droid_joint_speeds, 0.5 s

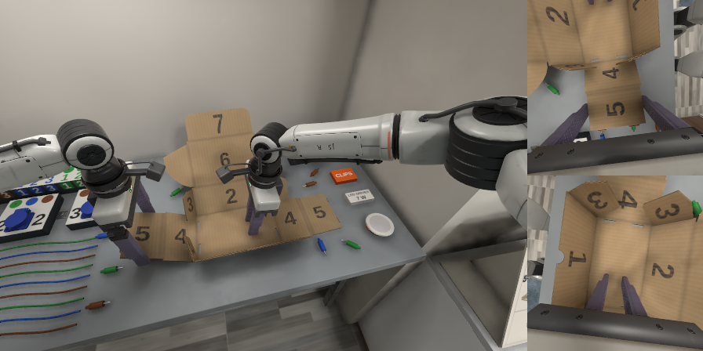R joints 87 7 -111 72 -78 61 -42, 490 24 17, -4 17 -98, 98 21 0, 30. L joints 74 55 -84 106 79 -85 -27, 440 263 60, 0 0 -100, -98 -21 0, 120. Torso joints 376. Base. Camera 149 -1 546, 70 -1 -72, -2 -100 0

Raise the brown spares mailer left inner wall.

[0.00, 0.00, 0.00, 0.00, 0.00, 0.00, 0.00, 0.77, 0.21, -0.45, 0.12, -0.11, 0.15, -0.30, 0.31, 0.22, 0.000, 0.000, 0.000, 0.000]
